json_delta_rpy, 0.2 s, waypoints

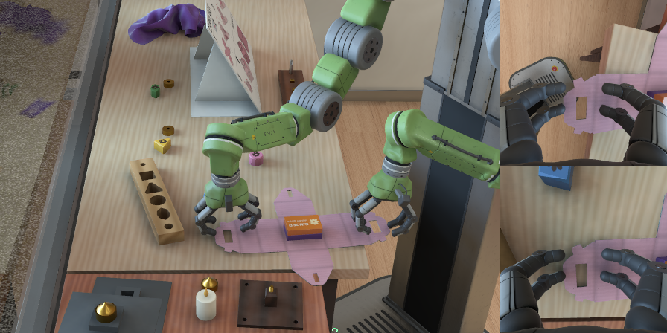R 534 -107 11, -12 -9 -99, -89 45 7, 48, tips 18 -32 131, 18 32 130, -18 32 131, -18 -36 132. L 263 87 14, 21 4 -98, 88 -44 17, 48, tips 18 32 131, 18 -32 131, -18 -35 132, -18 32 131. Base. Camera 1355 1088 1175, -49 -66 -57, -82 57 3

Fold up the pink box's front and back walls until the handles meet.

{"right": {"position": {"x": -1.9, "y": 1.2, "z": 17.8}, "rotation": {"roll": 0.0, "pitch": 0.1, "yaw": 0.6}, "thumb": {"thumb_x": 0.0, "thumb_y": -0.3, "thumb_z": 0.3}, "index": {"index_x": 0.0, "index_y": 0.3, "index_z": 0.1}, "middle": {"middle_x": 0.0, "middle_y": 0.5, "middle_z": -0.1}, "ring": {"ring_x": 0.0, "ring_y": 4.5, "ring_z": -1.5}}, "left": {"position": {"x": 1.7, "y": -0.5, "z": 17.4}, "rotation": {"roll": 0.5, "pitch": 0.0, "yaw": 0.0}, "thumb": {"thumb_x": 0.0, "thumb_y": 0.5, "thumb_z": 0.3}, "index": {"index_x": 0.0, "index_y": -0.5, "index_z": 0.0}, "middle": {"middle_x": 0.0, "middle_y": 4.5, "middle_z": -1.2}, "ring": {"ring_x": 0.0, "ring_y": 0.5, "ring_z": 0.0}}}
